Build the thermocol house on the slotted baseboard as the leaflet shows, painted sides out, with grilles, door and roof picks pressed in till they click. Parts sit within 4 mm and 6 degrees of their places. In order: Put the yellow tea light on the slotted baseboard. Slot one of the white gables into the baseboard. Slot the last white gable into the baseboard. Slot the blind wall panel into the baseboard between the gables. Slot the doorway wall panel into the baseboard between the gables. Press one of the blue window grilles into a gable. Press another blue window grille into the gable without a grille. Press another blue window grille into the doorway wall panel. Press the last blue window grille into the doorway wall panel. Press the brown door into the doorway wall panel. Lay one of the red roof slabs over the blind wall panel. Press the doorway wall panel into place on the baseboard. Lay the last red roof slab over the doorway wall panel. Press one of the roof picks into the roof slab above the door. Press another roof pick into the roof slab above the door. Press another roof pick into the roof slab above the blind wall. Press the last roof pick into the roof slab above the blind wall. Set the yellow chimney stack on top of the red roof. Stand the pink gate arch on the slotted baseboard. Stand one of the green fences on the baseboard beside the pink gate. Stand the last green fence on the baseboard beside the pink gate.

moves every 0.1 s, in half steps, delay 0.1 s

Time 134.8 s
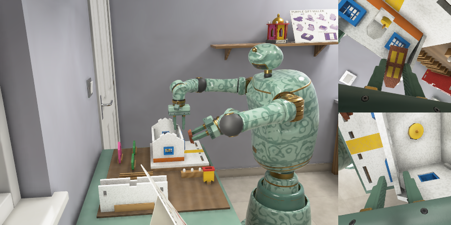C515 R509631639499600501400499493032e542584704 L523633608408539495517528405031e555596544

L505558577457508527500e482568613
L494552567461508524500
L477532540474504514500
L466514513489502504500
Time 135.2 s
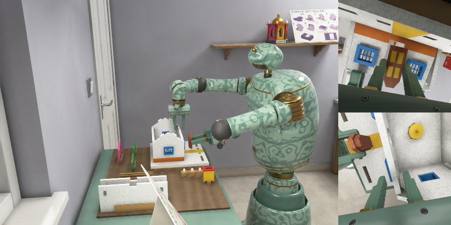C515 R509631639499600500400499493032e542584704 L521644622403521491509502400031e552606565

L474502499
hold
hold
L501498498500500500500
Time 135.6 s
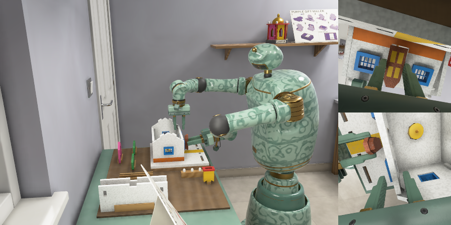C515 R509631639499600500400499493032e542584704 L517644622403521492509501400031e551602566

hold
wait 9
L495502498
L487504494498500499500
L487504494496500498500
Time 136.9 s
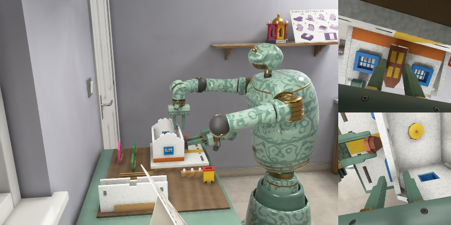C515 R509631639499600500400499493032e542584704 L516645622403521492509501400031e551601566

L489502495
L495500498498500499497
hold
L500498500500500500497
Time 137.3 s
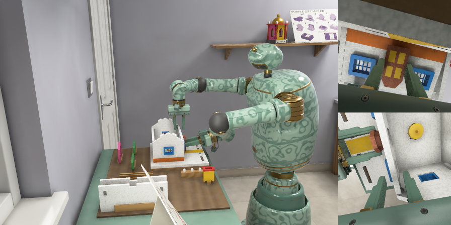C515 R509631639499600500400499493032e542584704 L514645621403522491509499400039e550599566

hold
L502500501500500500497
L502500501
hold
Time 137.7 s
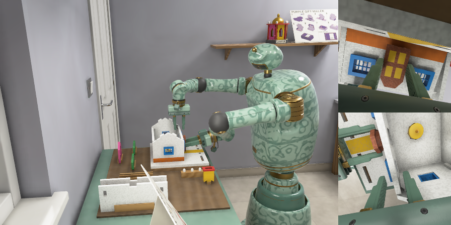C515 R509631639499600500400499493032e542584704 L514645621403522491509499400042e550599566

L500498500500500500506
hold
R500500500500500500497 L503498499500500500506
R500508500501502498500 L503498499499500502500
R500516500501502498497 L501498498
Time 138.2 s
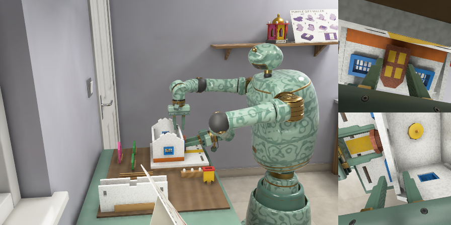C515 R509632639500600501400500493029e542584704 L514645621403522491509499400043e550599566

R500512500500500500497 L494498499
R500504500500500500497 L487498499
R500498500500500500497 L491498500500500500506
R503498499500500500497
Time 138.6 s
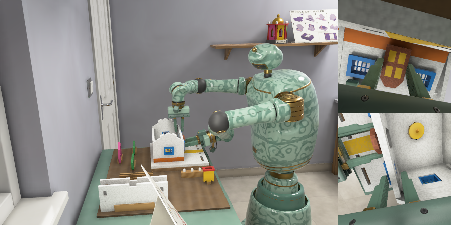C515 R509634639500600501400500494023e542585704 L512645620403521491509499400043e550598566

R503498499500500500497
R502500501500500500497
R500500500500500500497
R500498500500500500497
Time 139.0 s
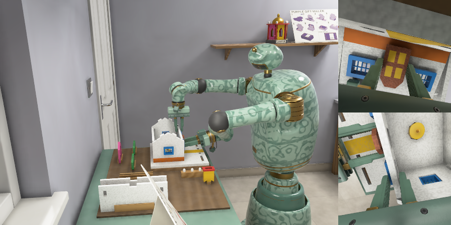C515 R509634639500600501400500493017e542585704 L512645620403521491509499400043e550598566

R502498501500500500497
R502498501500500500497
R502500501500500500497
R501500498500500500497
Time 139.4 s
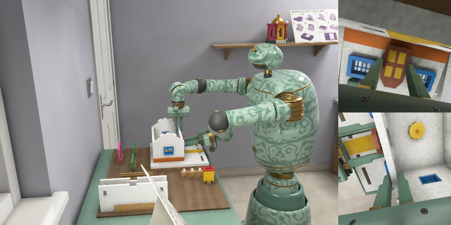C515 R509634639500600501400500493011e542585704 L512645620403521491509499400043e550598566

R501500498500500500497e500510500 L498500499
R502498501 L494500499
L492498499
L494498499
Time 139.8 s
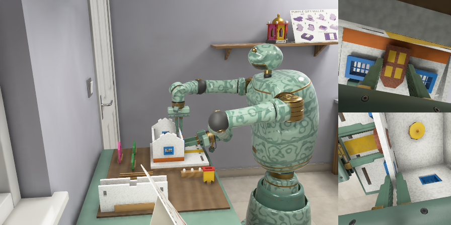C515 R509634639500600501400500494008e542586704 L511645620403521491509499400043e550597566

R503498499500500500497
hold
L503500499e499496502
L509498500e501500503
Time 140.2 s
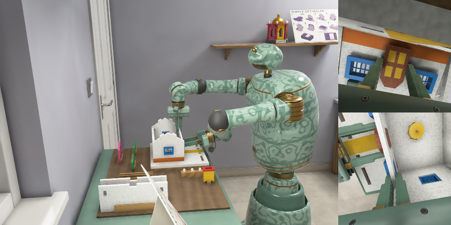C515 R509634639500600501400500494006e542586704 L511645620403521491509499400043e550596566

hold
R500500500499500502506
R497500501499500502500
hold
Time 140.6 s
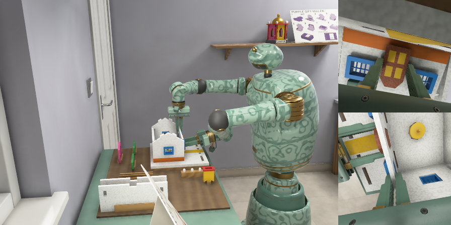C515 R509634639500600500400500493006e542586704 L512645620403521491509499400043e550597566

hold
R500498500499500502506
hold
hold
L504500500499500502510
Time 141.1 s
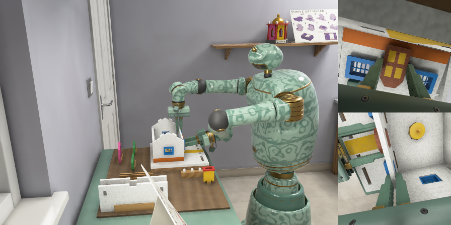C515 R509634639500600500400500493007e542586704 L512645620403521491509499400043e550597566

L504500500499500502505
R500500500500500500500
hold
hold
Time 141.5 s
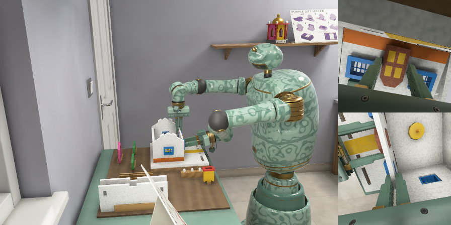C515 R509634639500600500400500493006e542587704 L512645620403521491509499400048e550597566

hold
R503498499500500500514 L500508500
L500518500
L500518500
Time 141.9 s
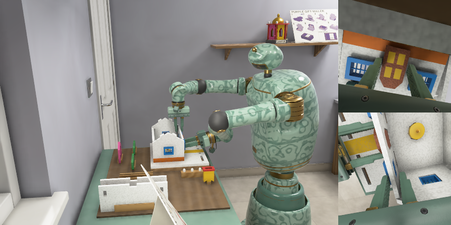C515 R509634639500600500400500493020e542586704 L512647620403521491509499400048e550598567

L500512500500502500505
L497506501
R500498500 L494500499
R500492500
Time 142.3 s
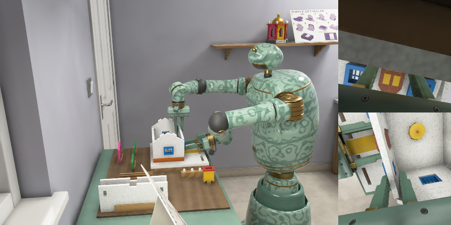C515 R509634639500600500400500493020e542586704 L511649620402521492508499400053e550598567

R500482500
R502466501 L502500501
R502452501
R502438505499500502500
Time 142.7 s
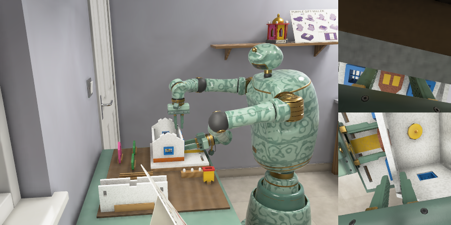C515 R509627639500600500400500493020e542582703 L511649620403521492508499400053e550599567

R506426511498500504500 L503498499
R512418527494498508500 L504498500
R516414542490496513500
R520414553488494517500 L504498502
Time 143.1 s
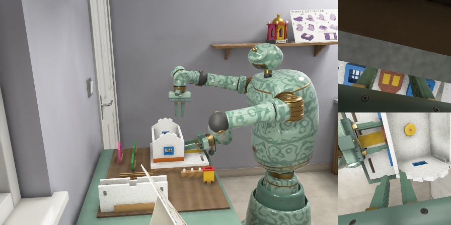C515 R511609645494600496401493492020e545573711 L511649620403521492508499400053e550599567

R523418556488494517500
R526422560489494519500
R525428562489494519540 L506498501
R524440559488494517540 L526494501
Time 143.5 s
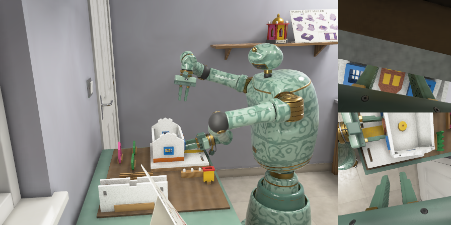C515 R515594656481597487403480489021e551568724 L512649620402521492508499400053e550599567

R522450554489494515540 L542488499502498496483e503522488
R520458548491494516540 L538466489503498484500e499488473
R519460546493496516536 L523442473501498470500
R518462543493496515500 L504428462501498459500
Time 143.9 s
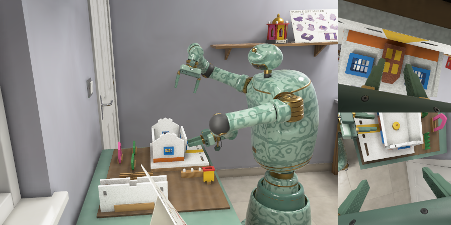C515 R520582669468592477407465487110e561568740 L519642618406533491509499400036e550596561

R518464543492496512500 L487422455502498451500
R519458546492496514500 L475422454501500448500
R520452548491496516500 L466426454502500446500
R517458540493496515500 L458432452503498444500
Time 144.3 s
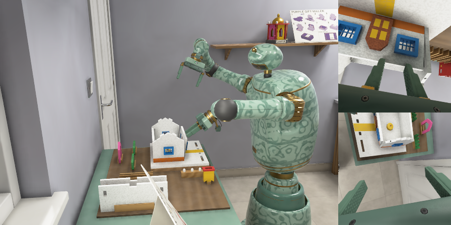C515 R523574678460587471412455487110e568568747 L516627609422563492509499400036e553579547

R510470531496498509500 L452438450503498444500
R506484516498498504500 L454452455501500448500
R502494505499500502500 L459466460502500452500
L464478464504500458500
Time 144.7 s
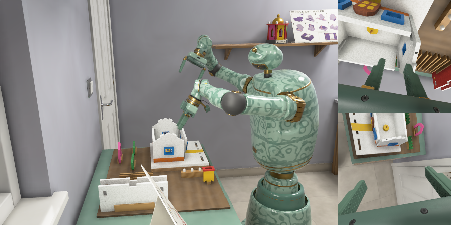C515 R525568684455583468415449487110e574569753 L505614599458591495509499400036e559569537

L465488465502500461500
L469498466501500463500
L471508467501498463500
L473524468500498465500
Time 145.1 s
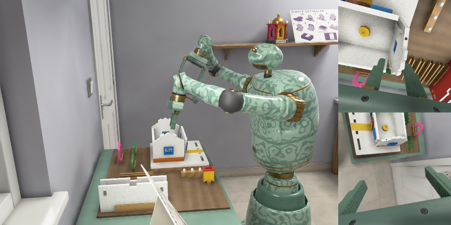C515 R525569684455583468415449487110e574569753 L498613591486599498509500400036e556569543

L477540472501498470500
L486544483501500483500
L494540493501500494500
L501522498
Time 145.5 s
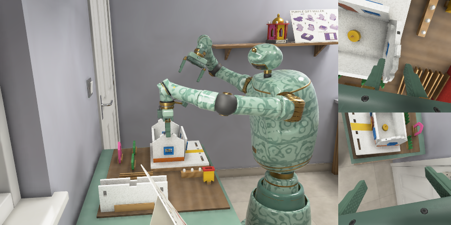C515 R525569684455583468415449487110e574569753 L495622587502600500509500400036e553575549

hold
hold
hold
hold
L501498507
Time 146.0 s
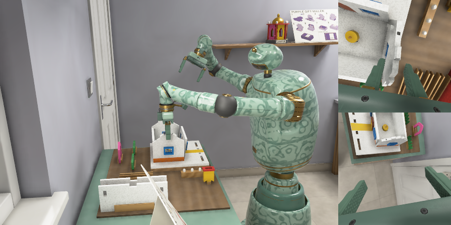C515 R525569684455583468415449487110e574569753 L495623587501600499509499400036e553576549

L501498513
L500498515
L500498515
L500498515
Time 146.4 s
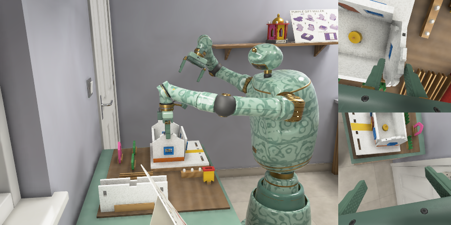C515 R525569684455583468415449487110e574569753 L494623590501600499509499400036e553575551

L502498516
L502498516
L501498513
L500500511
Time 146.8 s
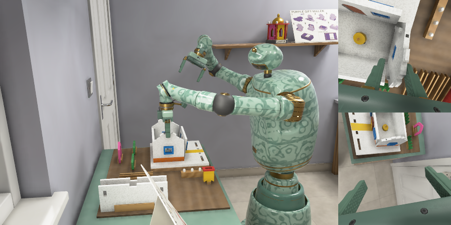C515 R525569684455583468415449487110e574569753 L494623593501600499509499400036e552575553

L500500511
L500500509
L501498507
L502498505
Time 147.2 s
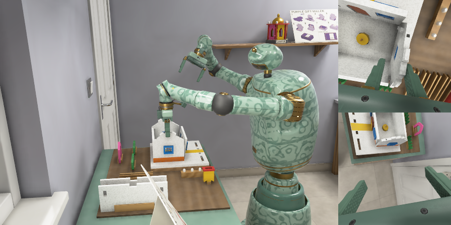C515 R525569684455583468415449487110e574569753 L494623596501600499509499400036e552575555

hold
hold
L502498496
L501496492
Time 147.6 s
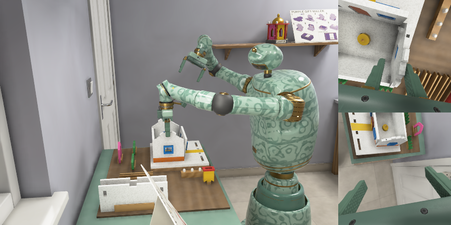C515 R525569684455583468415449487110e574569753 L494623596501600499509499400036e552575555

L502488490
L501470494
L501454498
L502452501
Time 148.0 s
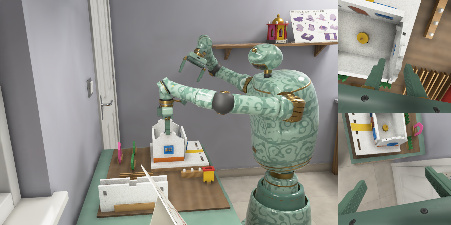C515 R525569684455583468415449487110e574569753 L494617595501600500509499400036e552572555

L503460499
L503478499
L500492500
hold
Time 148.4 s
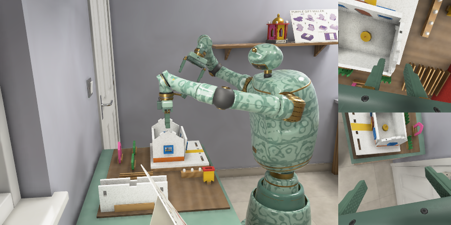C515 R525569684455583468415449487110e574569753 L494612595501600500509500400036e553569556

hold
hold
B502500500
B505500500
B509500500
